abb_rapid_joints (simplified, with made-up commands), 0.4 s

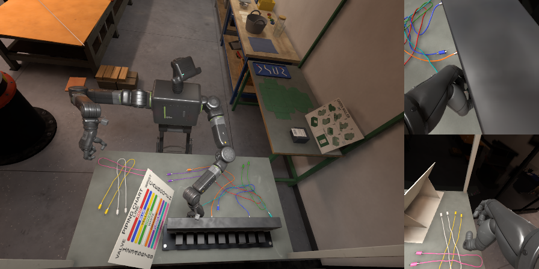R joints 143 93 -111 129 80 -84 73, 368 -367 1169, 17 31 -94, 87 -50 -1, 25, tips 16 19 106, 16 74 108, 6 44 74, -10 40 66, -21 39 60. L joints 72 17 -77 63 51 -87 149, 625 127 896, 37 -39 -85, 6 -90 44, 1, tips 16 -35 106, 18 -57 108, 6 -46 62, -10 -44 55, -22 -42 50. Torso joints 337. Base. Camera 821 5 2057, -56 14 -81, 3 99 15
T_ROB_R: MoveAbsJ [142.6,92.7,-111.1,129.5,80.4,-84.1,73.5], v10, fine, tool0;
T_ROB_R: g_MoveTo 24.6;
T_ROB_R: Set_thumb [16.1,19.2,106.2];
T_ROB_R: Set_index [16.4,74.1,107.5];
T_ROB_R: Set_middle [6.4,43.6,73.7];
T_ROB_R: Set_ring [-9.7,40.1,66.2];
T_ROB_R: Set_little [-21.5,39.1,59.6];
T_ROB_L: MoveAbsJ [72.0,17.4,-77.2,63.0,50.8,-86.7,149.3], v10, fine, tool0;
T_ROB_L: g_MoveTo 1.4;
T_ROB_L: Set_thumb [16.2,-34.9,105.6];
T_ROB_L: Set_index [18.3,-57.2,107.8];
T_ROB_L: Set_middle [6.2,-45.5,62.4];
T_ROB_L: Set_ring [-10.1,-43.5,55.5];
T_ROB_L: Set_little [-21.8,-41.9,50.2];
Set_torso [337.2];
Set_base [0.0,0.0,0.0];

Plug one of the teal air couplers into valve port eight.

T_ROB_R: MoveAbsJ [142.5,92.6,-111.2,129.4,80.4,-84.0,73.5], v10, fine, tool0;
T_ROB_R: g_MoveTo 25.1;
T_ROB_R: Set_thumb [16.6,19.2,105.9];
T_ROB_R: Set_index [15.9,74.3,107.4];
T_ROB_R: Set_middle [6.4,43.6,73.8];
T_ROB_R: Set_ring [-9.8,40.1,66.3];
T_ROB_R: Set_little [-21.5,39.5,59.0];
T_ROB_L: MoveAbsJ [72.1,16.6,-77.1,61.6,50.6,-86.3,148.7], v20, fine, tool0;
T_ROB_L: g_MoveTo 0.4;
T_ROB_L: Set_thumb [20.5,-49.9,97.4];
T_ROB_L: Set_index [21.9,-42.8,99.3];
T_ROB_L: Set_ring [-10.2,-43.7,55.3];
T_ROB_L: Set_little [-22.0,-41.8,50.0];
Set_base [0.2,0.0,0.0];
